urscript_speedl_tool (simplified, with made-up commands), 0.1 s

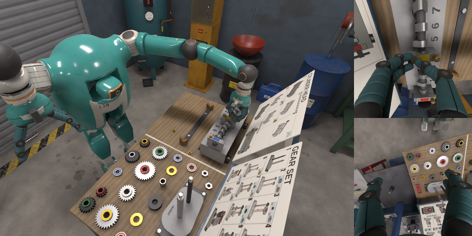R -337 424 347, 0 100 0, 69 -1 73, 126, tips 0 -75 146, 12 74 147, -12 74 147. L 279 654 682, -1 100 -1, -76 0 65, 2, tips 0 12 145, 12 -9 147, -12 -5 145. Base. Camera 1629, 1 70 72, 100 -1 0

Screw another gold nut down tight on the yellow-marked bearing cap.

right: speedl(in_tool([0.000, 0.000, 0.000, 0.00, 0.00, 0.00]), a=5)
right: rq_move(0)
right: set_thumb([0.000, 0.000, 0.000])
right: set_index([0.000, 0.000, 0.000])
right: set_middle([0.000, 0.000, 0.000])
left: speedl(in_tool([0.001, 0.000, -0.009, 0.01, 0.00, -0.32]), a=5)
left: rq_move(255)
left: set_thumb([0.000, 0.010, 0.011])
left: set_index([0.000, -0.019, 0.014])
left: set_middle([0.000, 0.000, 0.000])
set_base([0.000, 0.000, 0.00])
